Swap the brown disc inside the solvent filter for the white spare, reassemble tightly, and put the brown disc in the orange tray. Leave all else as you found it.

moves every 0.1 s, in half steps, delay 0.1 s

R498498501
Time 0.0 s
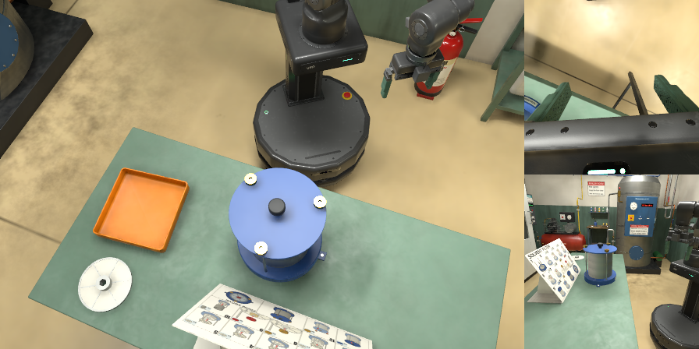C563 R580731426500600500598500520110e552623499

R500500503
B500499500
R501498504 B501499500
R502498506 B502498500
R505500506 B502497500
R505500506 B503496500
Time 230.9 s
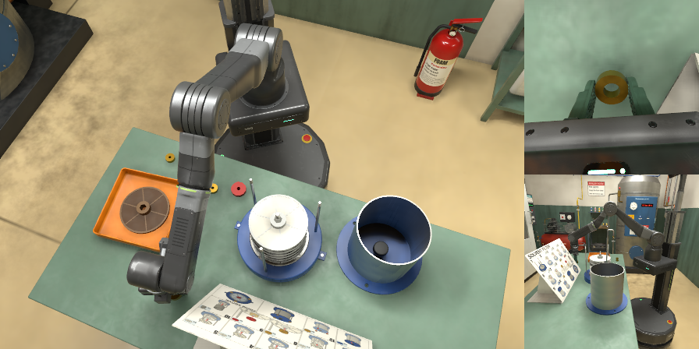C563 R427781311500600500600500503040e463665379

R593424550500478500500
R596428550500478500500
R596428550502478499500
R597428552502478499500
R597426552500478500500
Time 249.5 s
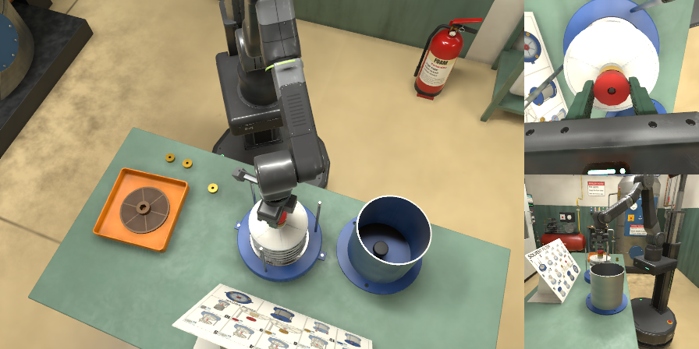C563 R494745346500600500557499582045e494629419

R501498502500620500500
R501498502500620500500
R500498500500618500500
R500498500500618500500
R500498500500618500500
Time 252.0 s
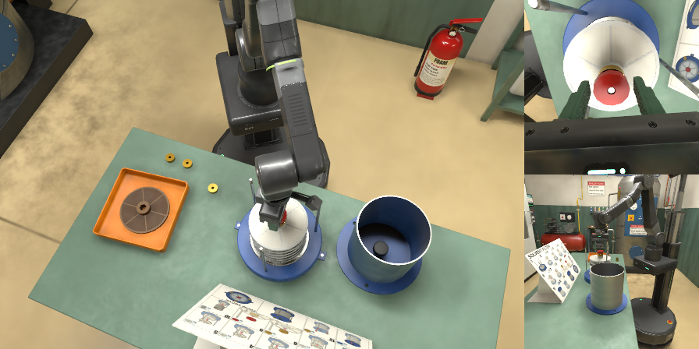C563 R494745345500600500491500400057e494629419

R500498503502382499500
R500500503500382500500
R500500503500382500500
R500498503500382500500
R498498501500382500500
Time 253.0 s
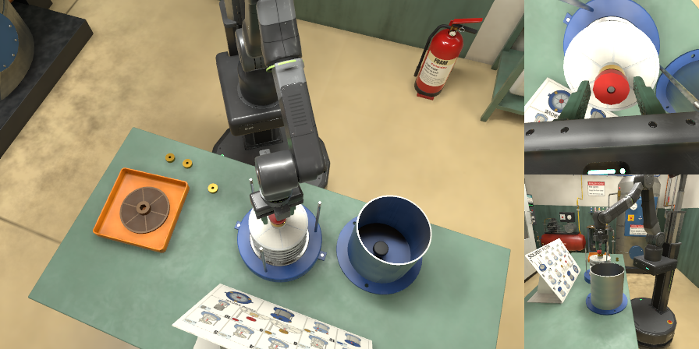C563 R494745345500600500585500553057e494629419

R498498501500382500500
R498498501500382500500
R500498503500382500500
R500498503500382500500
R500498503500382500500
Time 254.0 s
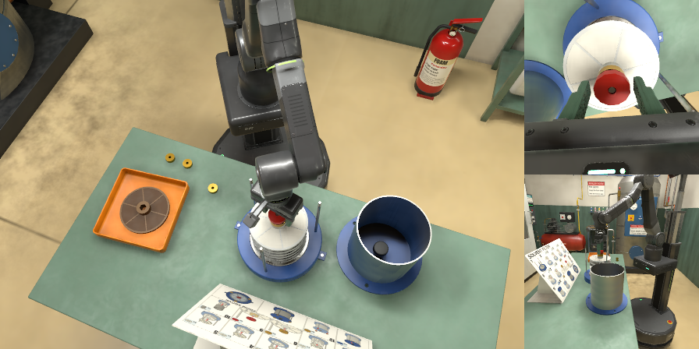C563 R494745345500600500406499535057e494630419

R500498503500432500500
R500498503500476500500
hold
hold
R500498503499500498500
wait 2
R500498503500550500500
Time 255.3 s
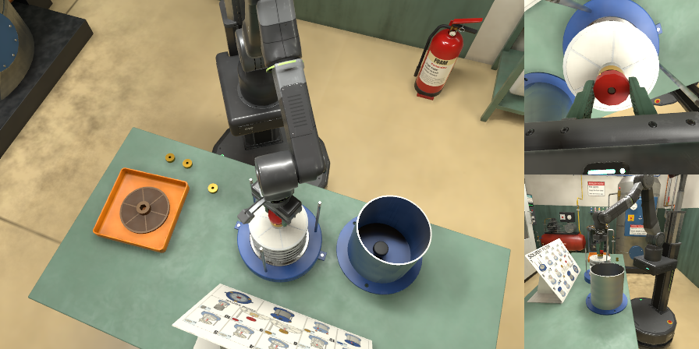C563 R494745345500600500443499582044e494630419

R501498502500618500500
R501498502498618501500
R501498502498618501500
R501498502500618500500
R501498502498618501500
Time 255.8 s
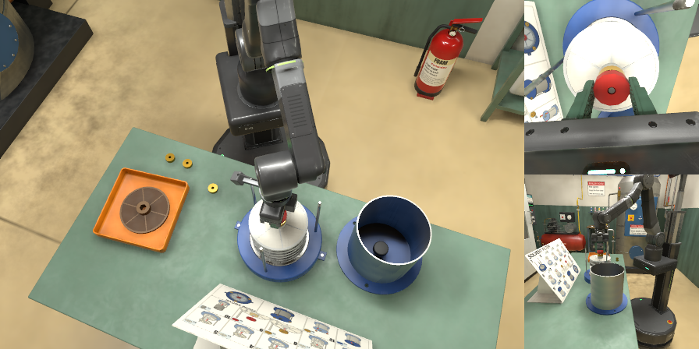C563 R494745346500600501548499588044e494630419

R501498502498620501500
R501498502498620501500
R500498500498618501500
R500498500498618501500
R500498500498618501500
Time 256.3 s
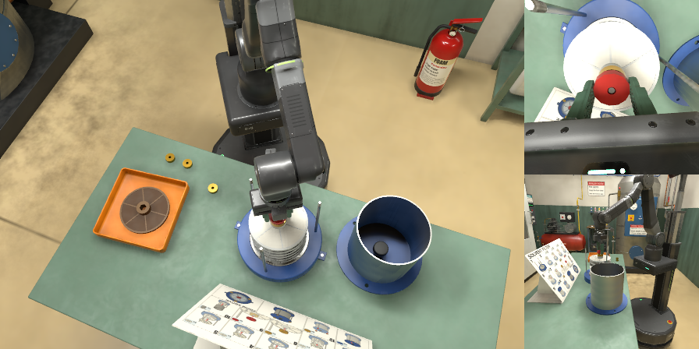C563 R494745346501600500600499496044e494630419

R500498500500618500500
R500498500500618500500
R500498500501618502500
R500498500501618502500
R500498500500618500500
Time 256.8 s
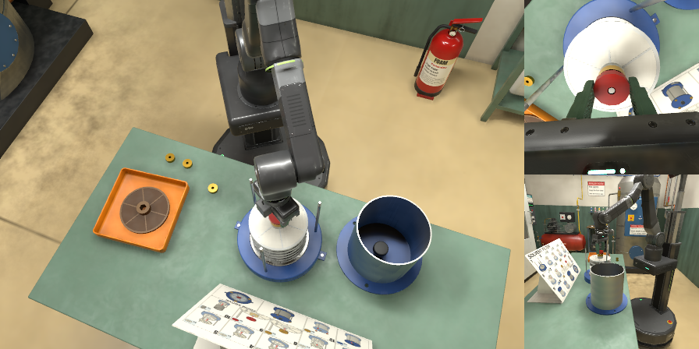C563 R494745345500600500540500409044e494630419

R500498503500618500500
R500498503500618500500
R500498503500618500500
R500498503500618500500
R500498503500610500514
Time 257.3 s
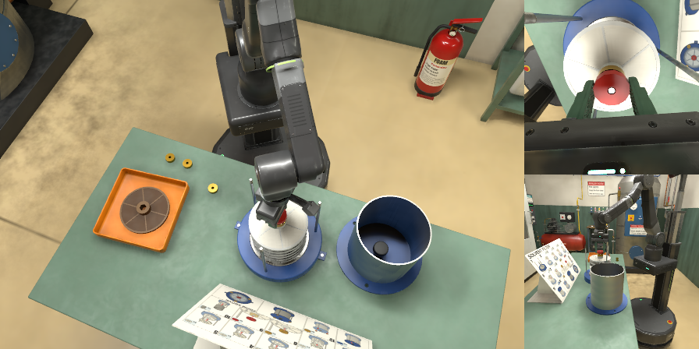C563 R494745345500600500436500423044e494629419

R500498503500570500500
hold
R500498503500504500500
hold
hold
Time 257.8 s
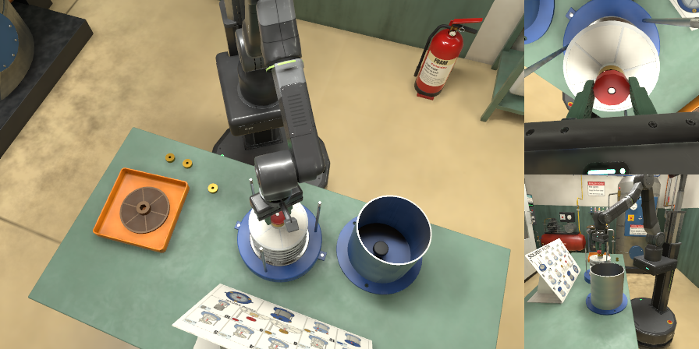C563 R494745345500600500410500456044e494629419

hold
hold
hold
hold
R500500500500492500500
R500498500500450500500
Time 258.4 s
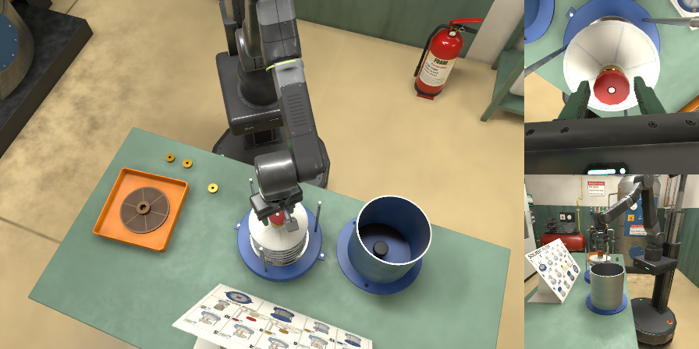C563 R494745345500600500410500455058e494630419

R500498503500406500500
R500498503500386500500
R500498503500382500500
R500498503500382500500
R500500503500382500500
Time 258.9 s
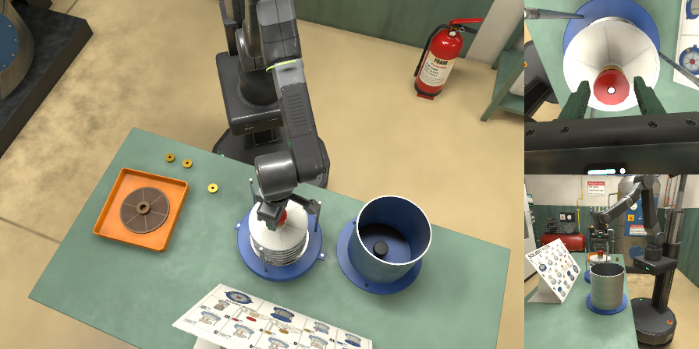C563 R494745345500600500480500402058e494629419

R501500502500382500500
R501498502500382500500
R500498503500382500500
R498498501500382500500
R498498501500382500500
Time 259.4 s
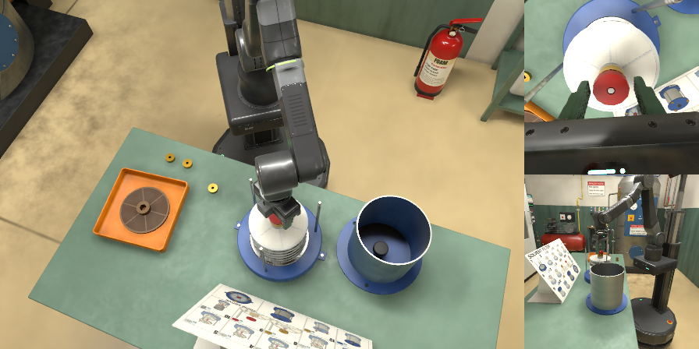C563 R494745345500600500579500439058e494630419

R500498503500382500500
R500500503500382500500
R500500503500382500500
R500498503500382500500
R500498503500382500500
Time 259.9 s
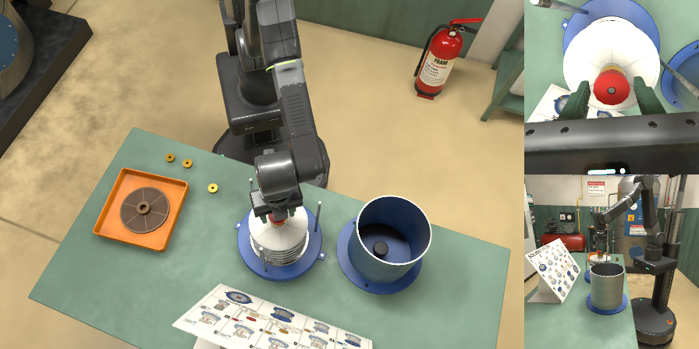C563 R494745345500600500590500544058e494629419

R500498500500382500500
R500498500500382500500
R500498503500382500500
R500500503500382500500
R500500503500382500500
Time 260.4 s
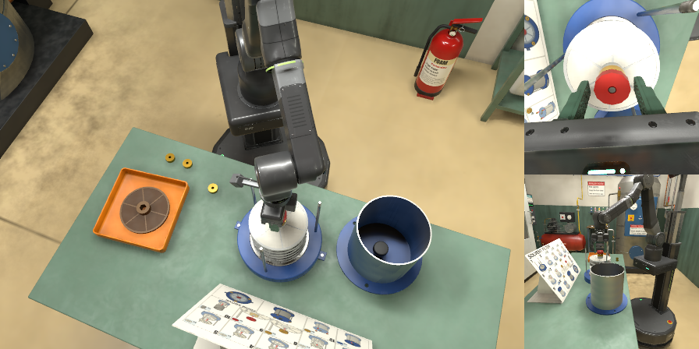C563 R494745345500600500500500600058e494630418

R500498503500382500500
R500498503500382500500
R500498503499382498475
R501498502499382498500
R498498501500390500500
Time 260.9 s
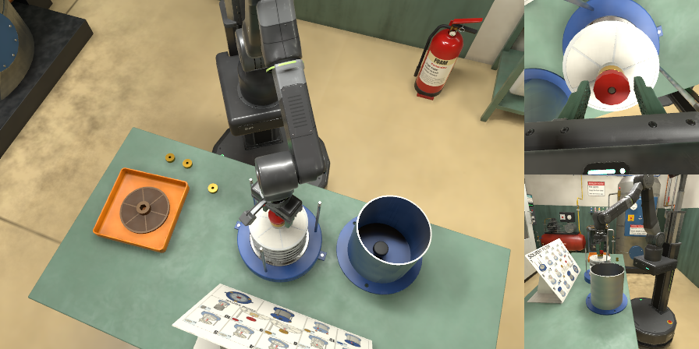C563 R494745345500600500411500545058e494630419

R498500501500432500500
R501500502500476500500
hold
hold
hold
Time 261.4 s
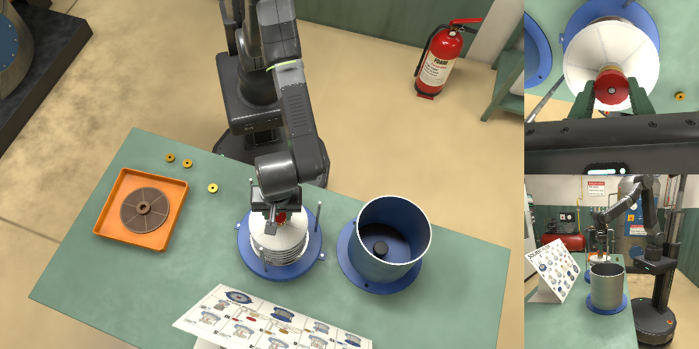C563 R494745345500600500400500504042e494630419

hold
R500500503500550500500
R500500503500600500500
R500500503498616501500
R500500503498618501500
R501500502498618501500
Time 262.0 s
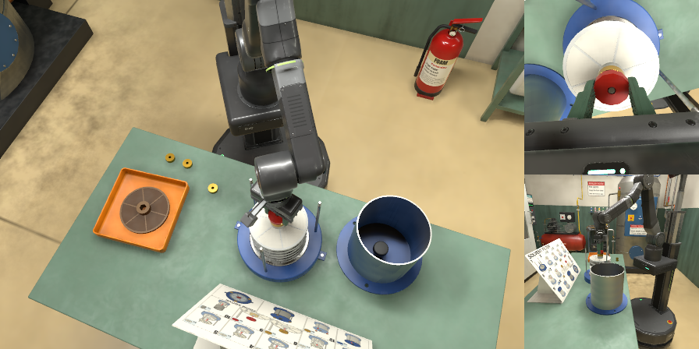C563 R494745345500600500434500575042e494630419

R501500502500618500500
R501500502500618500500
R501500502500618500500
R501500502500618500500
R501500502501618502500
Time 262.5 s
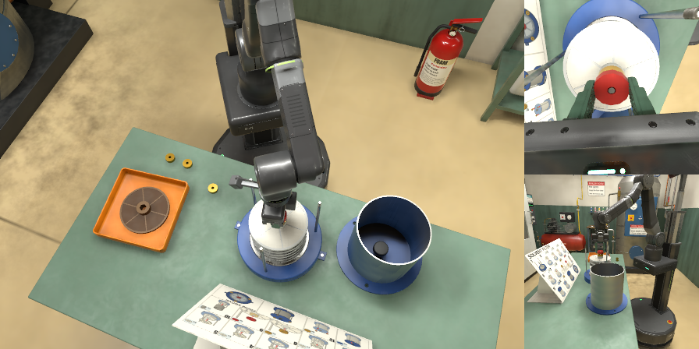C563 R494745345501600500538500593042e494630419

R501500502501618502500
R501500502500618500500
R501500502500620500500
R501500502500620500500
R501500502500618500500
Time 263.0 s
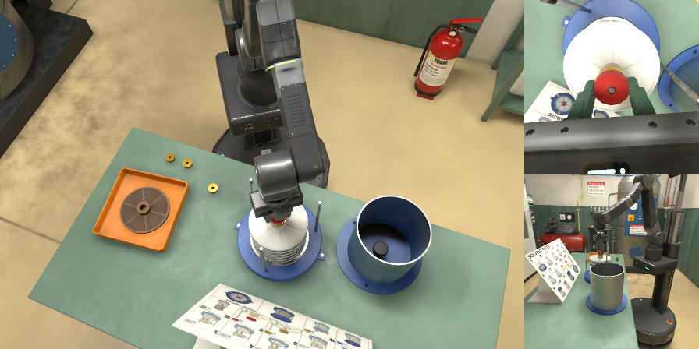C563 R494745345500600500600500506042e494630419

R501500502500618500500
R501500502500618500500
R501500502500618500500
R500500500500618500500
R500500500500618500500
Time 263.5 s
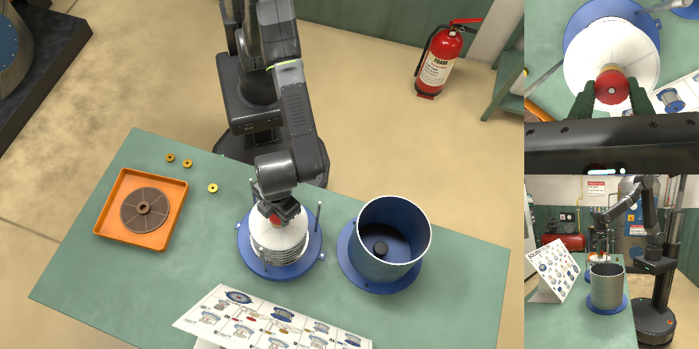C563 R494745345500600500550500414042e494630419

R501500502500618500500
R501500502500618500500
R500500503500618500500
R500500503500618500500
R500500503500618500500
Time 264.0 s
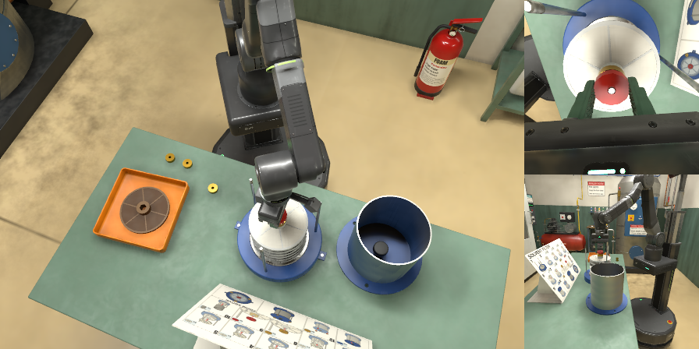C563 R494745345500600500445500416042e494630419

R500500503500610500515
R500500503500570500500
R500500503500526500500
hold
R500498500500492500500
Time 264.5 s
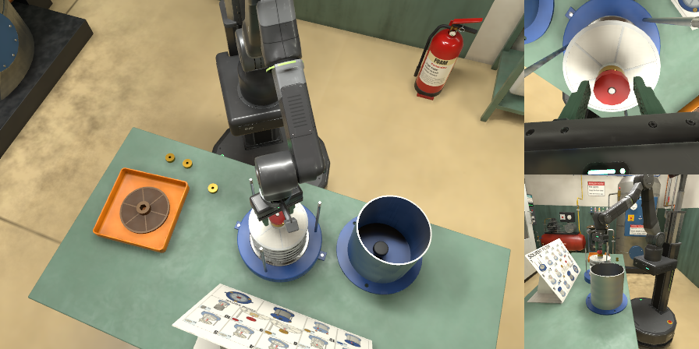C563 R494746346500600500410500456057e494630419

R500498500500450500500
R500498503500406500500
R500498503500386500500
R500498503500382500500
R500498503500382500500
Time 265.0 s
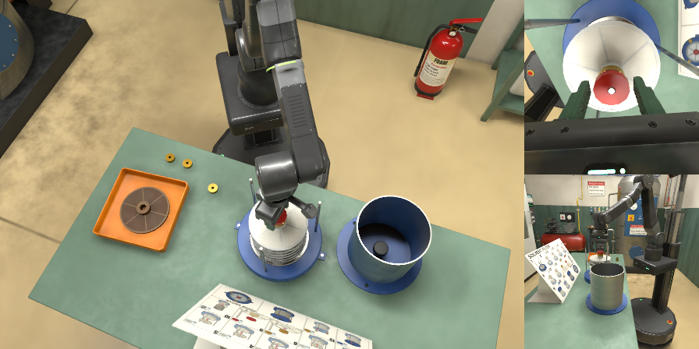C563 R494745345500600500469500405057e494630419

R500498503500382500500
R501498502500382500500
R500500500502382499500
R498500501502382499500
R500498503500382500500
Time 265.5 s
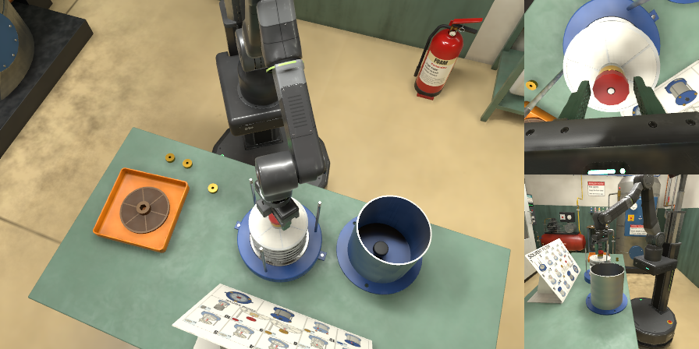C563 R494746345500600500572500430057e494630418

R500498503499382498500
R500498503500382500500
R500498503500382500500
R500498503500382500500
R498500501500382500500
